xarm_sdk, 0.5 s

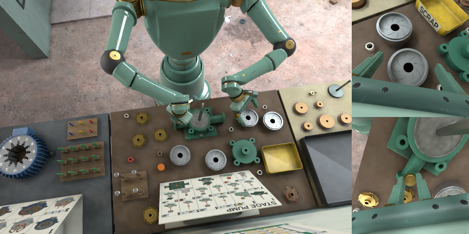R 534 -97 78, 0 -1 -100, 72 69 0, 24. L 547 251 61, 50 51 -71, 71 -71 -1, 110. Base. Camera 896 -145 1078, -36 3 -93, 14 99 -2
right.set_servo_cartesian([533.8, -96.5, 77.9, -179.7, 0.4, 133.7])
right.set_gripper_position(185)
left.set_servo_cartesian([547.1, 251.0, 60.8, -179.2, -45.2, 44.4])
left.set_gripper_position(850)
base.move(0.0, 0.0, 0.0)

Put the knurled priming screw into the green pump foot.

right.set_servo_cartesian([533.5, -95.4, 79.2, -179.7, 0.4, 155.7])
right.set_gripper_position(262)
left.set_servo_cartesian([546.8, 251.1, 60.7, -179.2, -45.1, 44.4])
base.move(0.0, -0.1, 0.0)
